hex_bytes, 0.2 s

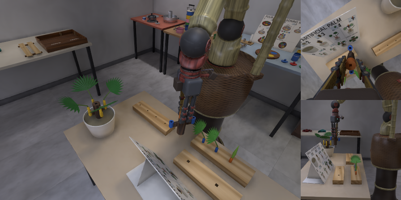R 128 455 465, 1 100 -1, -24 2 97, 30. Camera 827, 0 64 77, 100 0 0

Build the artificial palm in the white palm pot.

9C89C56F37F380797ED6F
